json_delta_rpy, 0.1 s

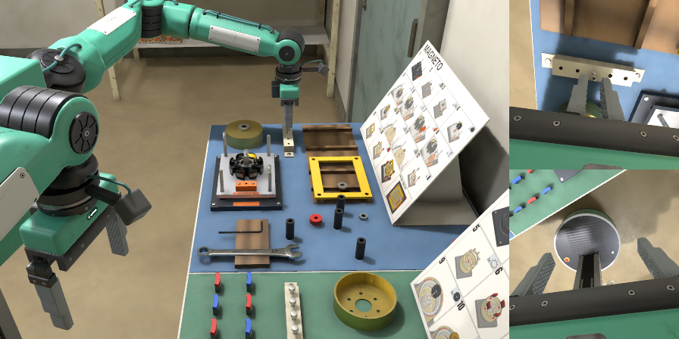R 403 -130 284, 0 0 -100, 0 -100 0, 110. L 417 715 50, 0 0 -100, 31 -95 0, 17. Base. Camera 730 -471 731, -27 78 -57, 95 31 -2

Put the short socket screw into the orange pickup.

{"left": {"position": {"x": 0.4, "y": -0.2, "z": -6.4}}}
